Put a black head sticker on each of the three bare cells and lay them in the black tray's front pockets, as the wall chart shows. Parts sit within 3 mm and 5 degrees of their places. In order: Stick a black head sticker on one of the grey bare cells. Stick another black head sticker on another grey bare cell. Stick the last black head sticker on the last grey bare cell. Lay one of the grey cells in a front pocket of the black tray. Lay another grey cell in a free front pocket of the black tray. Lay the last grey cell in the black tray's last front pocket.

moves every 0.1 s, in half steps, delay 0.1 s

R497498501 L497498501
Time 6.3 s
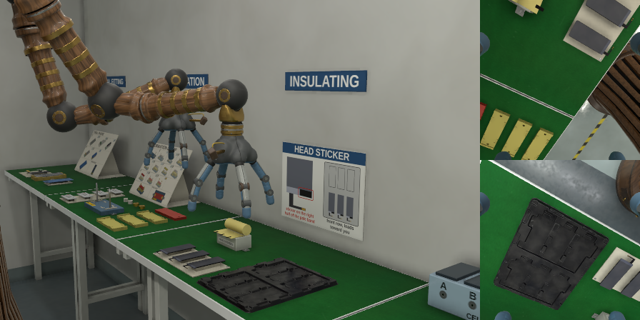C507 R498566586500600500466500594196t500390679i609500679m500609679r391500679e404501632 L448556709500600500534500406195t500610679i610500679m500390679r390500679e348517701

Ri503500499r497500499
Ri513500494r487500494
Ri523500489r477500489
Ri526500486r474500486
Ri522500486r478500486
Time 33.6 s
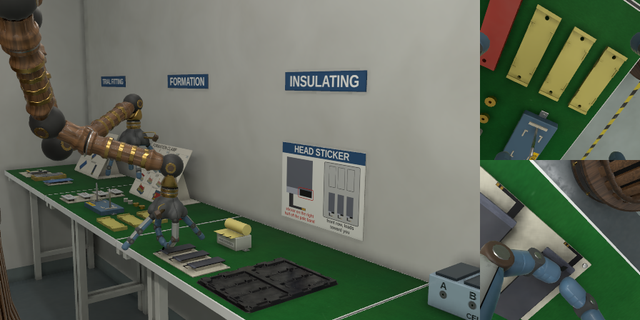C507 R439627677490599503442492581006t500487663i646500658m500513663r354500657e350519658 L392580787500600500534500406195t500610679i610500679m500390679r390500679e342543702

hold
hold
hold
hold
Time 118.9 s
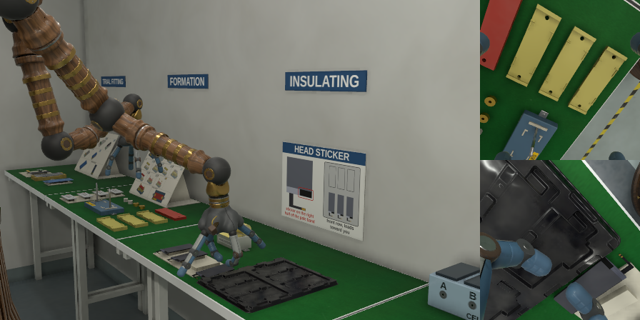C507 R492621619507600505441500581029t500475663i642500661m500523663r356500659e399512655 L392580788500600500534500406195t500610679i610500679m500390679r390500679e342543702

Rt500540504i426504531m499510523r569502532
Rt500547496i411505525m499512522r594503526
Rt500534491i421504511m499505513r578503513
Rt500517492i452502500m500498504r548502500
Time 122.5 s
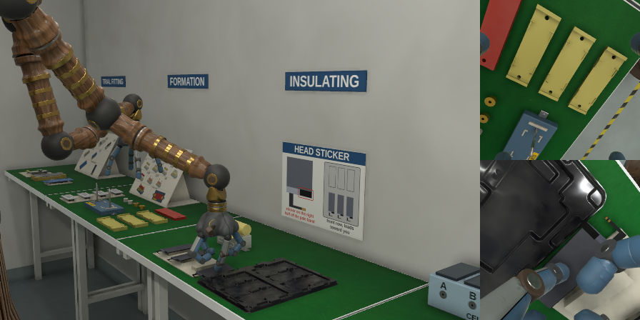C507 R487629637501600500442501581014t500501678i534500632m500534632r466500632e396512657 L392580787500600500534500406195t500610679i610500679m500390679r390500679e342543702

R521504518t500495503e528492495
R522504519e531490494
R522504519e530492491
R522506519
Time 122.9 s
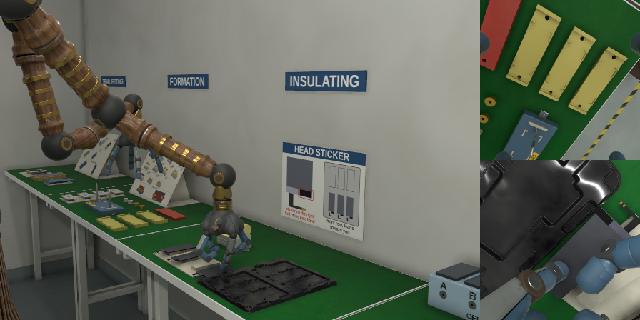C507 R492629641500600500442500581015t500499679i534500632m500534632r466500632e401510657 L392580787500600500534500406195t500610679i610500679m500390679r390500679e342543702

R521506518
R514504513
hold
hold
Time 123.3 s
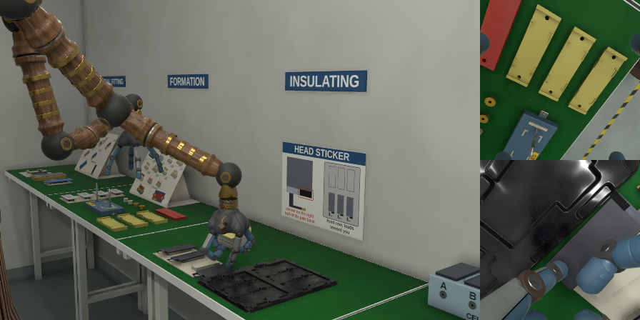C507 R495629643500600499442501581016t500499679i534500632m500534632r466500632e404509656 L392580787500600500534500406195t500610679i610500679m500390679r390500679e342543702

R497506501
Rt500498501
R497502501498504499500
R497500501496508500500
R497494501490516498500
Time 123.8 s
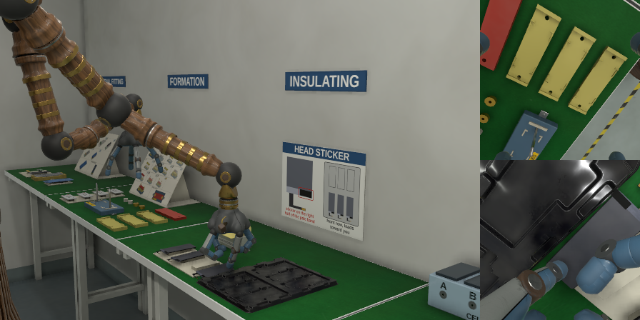C507 R495629643501600498443502582016t500498680i534500632m500534632r466500632e403509656 L392580787500600500534500406195t500610679i610500679m500390679r390500679e342543702

R497488501485524495500t500499500
R496484500483528495500t500502499
R495486498480530496500e500492509
R491490496480530496500t500502499e504492506
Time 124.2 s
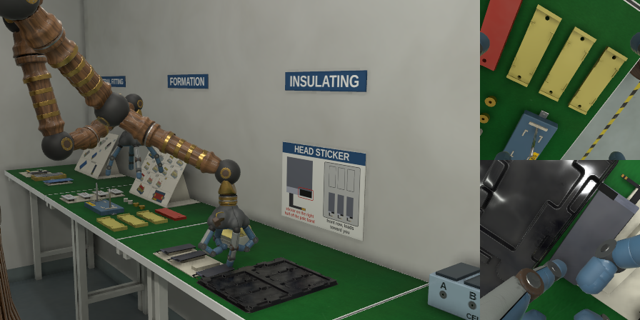C507 R495627643502599487460513591017t500498680i534500632m500534632r466500632e401508659 L392580788500600500534500406195t500610679i610500679m500390679r390500679e342543702

R489494495480530496500
R485498494480532496500
R484500493480530496500
R484500491480530496500
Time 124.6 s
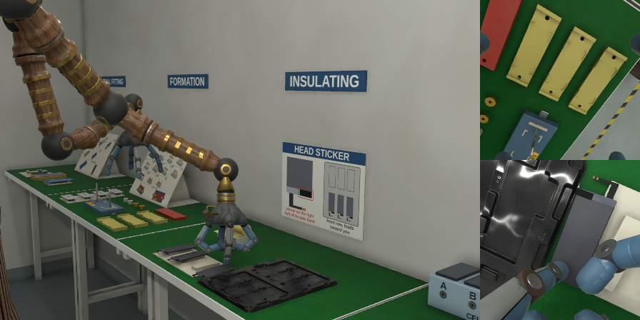C507 R492626642501596472482528594015t500500679i534500632m500534632r466500632e400508659 L392580788500600500534500406195t500610679i610500679m500390679r390500679e341543702

R484500491480530496500
R484500491482530496500
R485500494484528497500
R489502495486522496500
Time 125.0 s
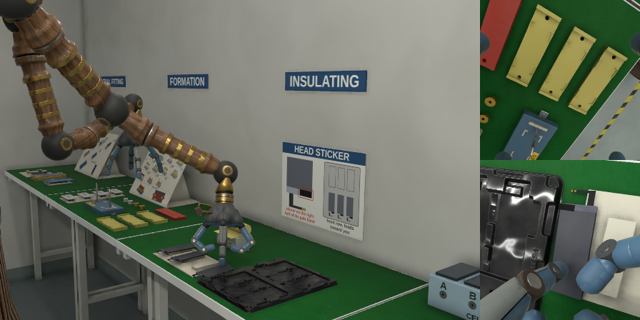C507 R489626640496591459505541591015t500500679i534500632m500534632r466500632e403509656 L392580788500600500534500406195t500610679i610500679m500390679r390500679e341543702

R492504494490514498500
R493510495496508500500
R497514497
R496518498
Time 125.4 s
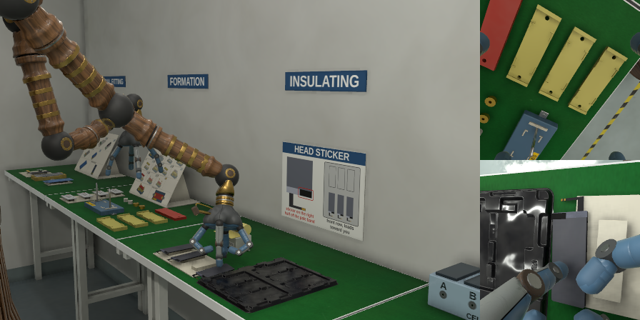C507 R488628640492588453514547587015t500500679i534500632m500534632r466500632e407509653 L392580788500600500534500406195t500610679i610500679m500390679r390500679e341543702

R496518498
R498512499
hold
R504510500503498499500t500502499
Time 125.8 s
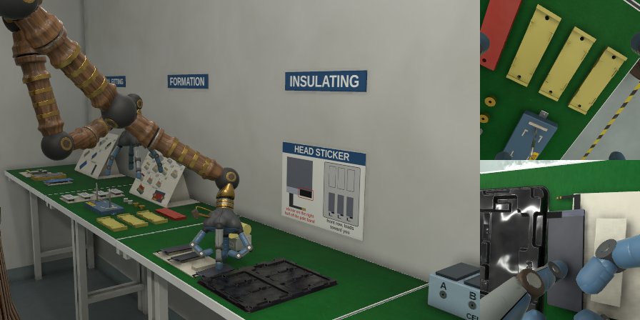C507 R488630640492588453514547587017t500498680i534500632m500534632r466500632e409510651 L392580788500600500534500406195t500610679i610500679m500390679r390500679e341543702

R511510505503496499500
R517510510503494499500t500504498
R520510513503494499500t500506497
R521508516503494499500t500508496
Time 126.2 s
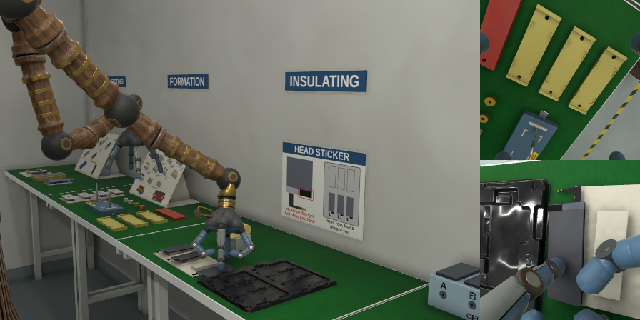C507 R490630642494588453511548587021t500494682i534500632m500534632r466500632e414508648 L392580787500600500534500406195t500610679i610500679m500390679r390500679e342543702

R519508517503492499500t500511494
R519506517504492500500t500512494
R519506517504494500500t500514493
R512506512t500515492
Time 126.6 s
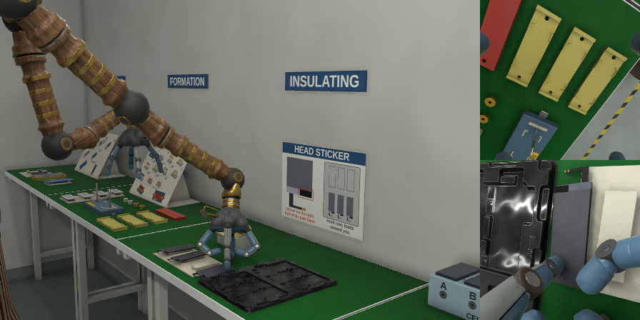C507 R495630645496588452507548587021t500494682i534500632m500534632r466500632e426505640 L392580787500600500534500406195t500610679i610500679m500390679r390500679e342543702

R503506503505498498500t500513493e510498491
Re485506513
Rt500513493
Rt500513492
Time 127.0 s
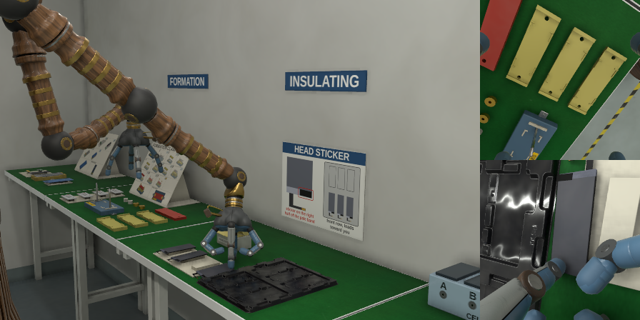C507 R497630646497588452506548588019t500496681i534500632m500534632r466500632e426505640 L392580787500600500534500406195t500610679i610500679m500390679r390500679e342543702

R497502503506496501500
R497492503510492502500t500514491
R490484498512488503500t500515491
R482482487514482502500t500510493
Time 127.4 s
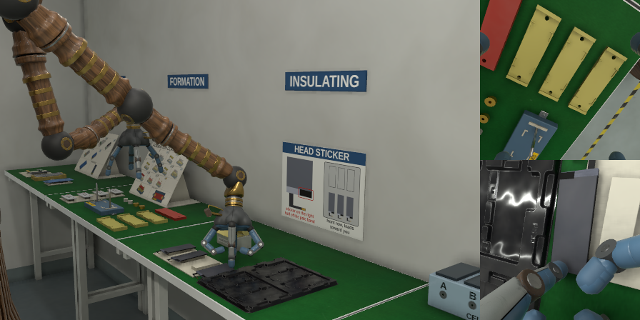C507 R497629647497590456502544590009t500506675i534500632m500534632r466500632e416506649 L393580787500600500534500406195t500610679i610500679m500390679r390500679e342543702

R478480480514480502500t500497502e422506553
R469484471516476503500t500491506e432504544
R462492463519472506500t500490507
R458498457521470507500t500494504
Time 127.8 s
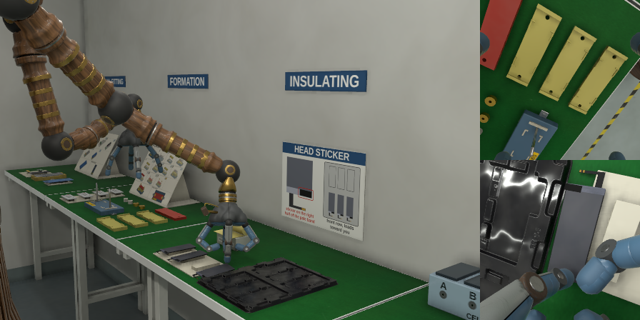C507 R491626643501594467485533593010t500504676i534500632m500534632r466500632e398508660 L392580788500600500534500406195t500610679i610500679m500390679r390500679e341543702

R459498455522470505500
R458498457520472504500
R457498459519472506500t500499500e472508503
R457500459521470507500e484508497
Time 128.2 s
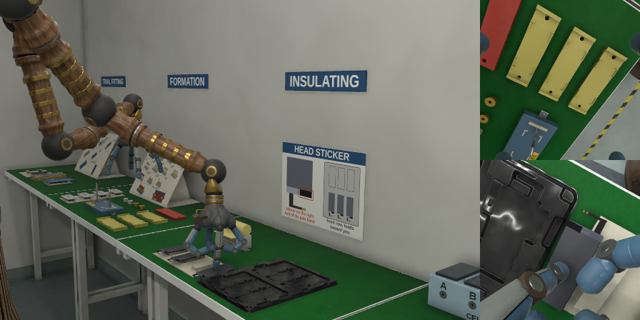C507 R483626635503599483464517592014t500501679i534500632m500534632r466500632e387510663 L392580787500600500534500406195t500610679i610500679m500390679r390500679e342543702

R459500460521470507500
R464500462519474506500
R472502470515478505500
R480510480509486504500
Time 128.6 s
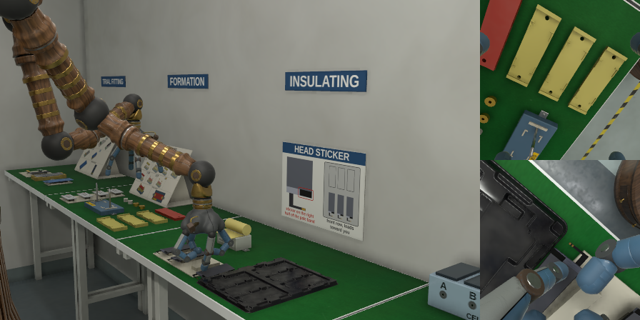C507 R474626627501600498445502583015t500500679i534500632m500534632r466500632e384514660 L392580787500600500534500406195t500610679i610500679m500390679r390500679e342543702

R489518491
R495516496
R497506497502500501500
hold
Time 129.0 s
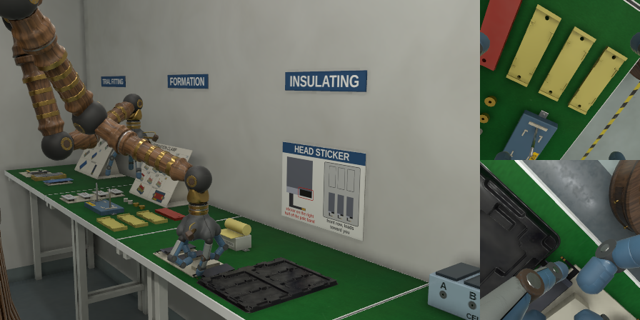C507 R473629626500600501441499581015t500500679i534500632m500534632r466500632e384515658 L392580788500600500534500406195t500610679i610500679m500390679r390500679e342543702

hold
R501504498498502499500
R504508502496502498500e508498501
R507506505e513496501
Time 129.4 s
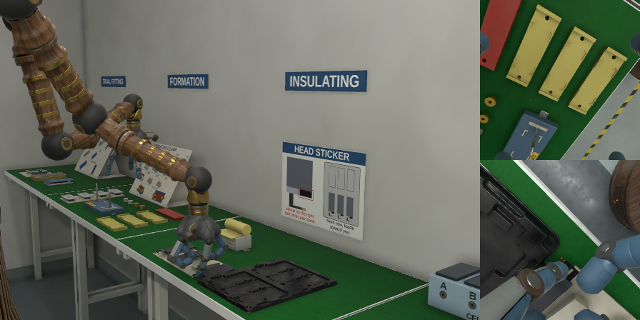C507 R473630626500600500442500581015t500500679i534500632m500534632r466500632e384515658 L392580787500600500534500406195t500610679i610500679m500390679r390500679e342543702

R509502509
R514500508
R518498513
R523498517500500500500
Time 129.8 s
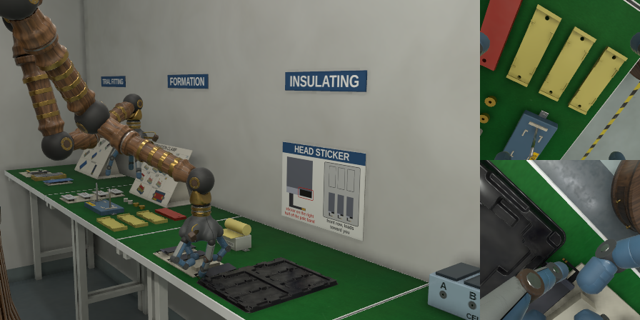C507 R475631628500600500442500581015t500500678i534500632m500534632r466500632e387514658 L392580788500600500534500406195t500610679i610500679m500390679r390500679e342543702

R525500518
R527500518
R529498519e532490497
R529498519e534488498
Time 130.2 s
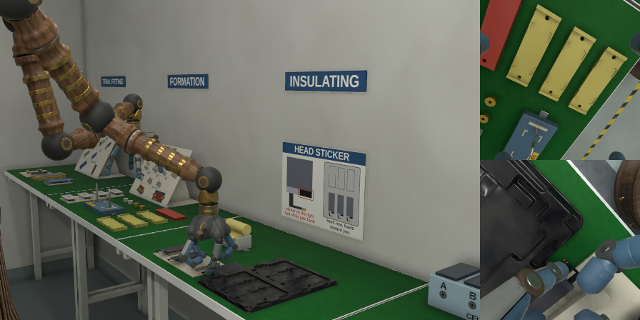C507 R481631632500600499442500581015t500500678i534500632m500534632r466500632e392513657 L392580787500600500534500406195t500610679i610500679m500390679r390500679e342543702

R529498519
R529498519
R527498518
R525500518
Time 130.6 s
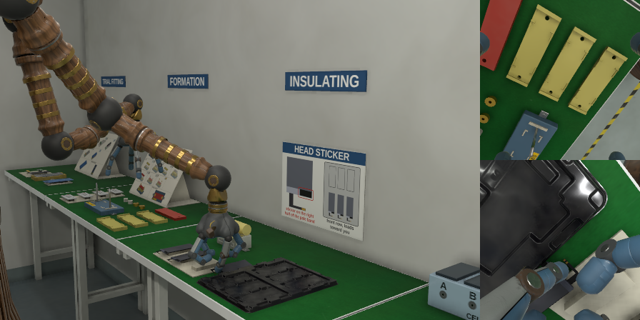C507 R488631637500600499442500581015t500500678i534500632m500534632r466500632e398511656 L392580788500600500534500406195t500610679i610500679m500390679r390500679e342543702

R521500516
R514498508
hold
hold
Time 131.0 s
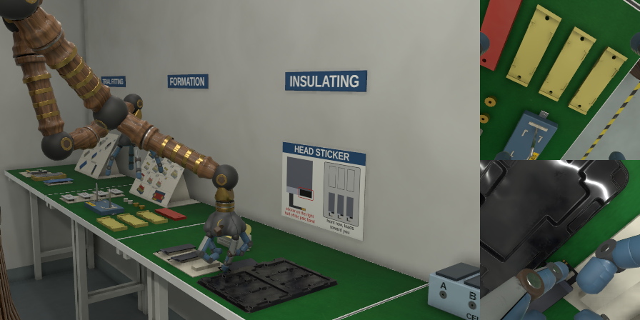C507 R492631640500600499442500581015t500500678i534500632m500534632r466500632e401511655 L392580788500600500534500406195t500610679i610500679m500390679r390500679e341543702

hold
R501500492
R508500488
R516498494e527492492
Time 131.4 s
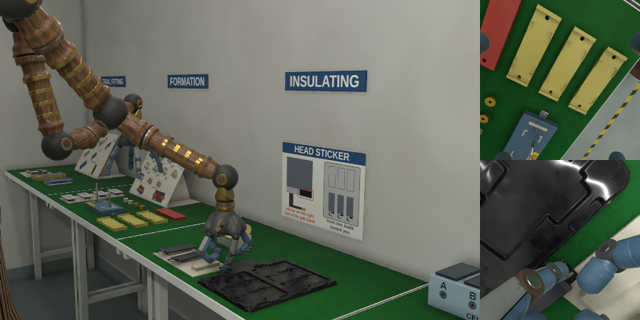C507 R492631640500600500442500581015t500500678i534500632m500534632r466500632e402511655 L392580788500600500534500406195t500610679i610500679m500390679r390500679e341543702

R522498505
R524498515
R525498518
R526498520
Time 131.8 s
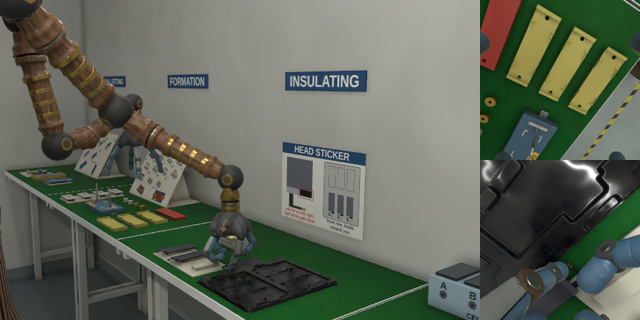C507 R497631641500600499442500581015t500500678i534500632m500534632r466500632e408509653 L392580787500600500534500406195t500610679i610500679m500390679r390500679e342543702

R527498518
R526498516
R525498518
R524498515
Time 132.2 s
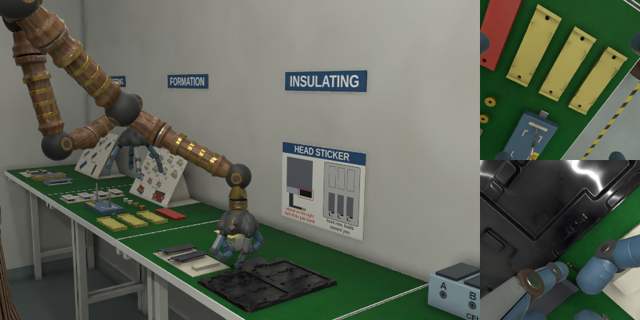C507 R504631646500600499442500581015t500500678i534500632m500534632r466500632e414508650 L392580788500600500534500406195t500610679i610500679m500390679r390500679e341543702

R522498514
R512498508
hold
hold
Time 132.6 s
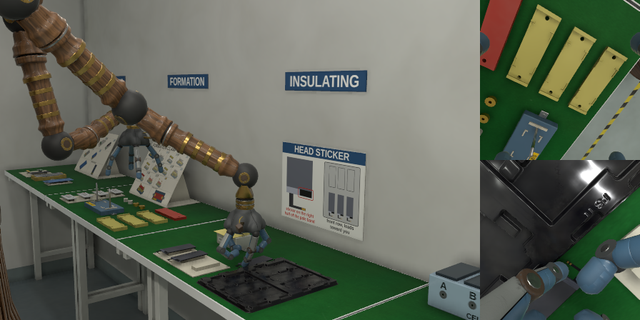C507 R508631649500600499442500581015t500500678i534500632m500534632r466500632e417507648 L392580787500600500534500406195t500610679i610500679m500390679r390500679e341543702

hold
hold
R498486499503500499500e500492509
R502476501504500495500e494490519
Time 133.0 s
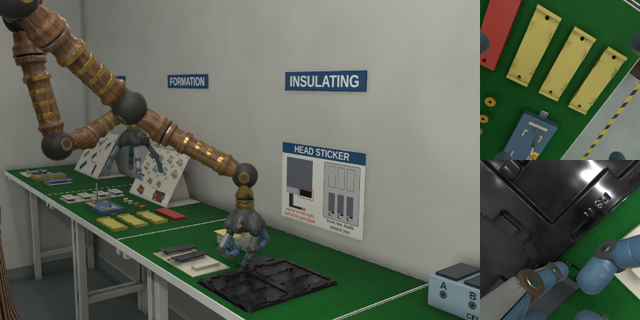C507 R507630649500600500442500581015t500500678i534500632m500534632r466500632e417506649 L392580788500600500534500406195t500610679i610500679m500390679r390500679e341543702

R518474513507500490500e501488513
R537480525508500488500
R555488538510500487500
R566496544512500483500
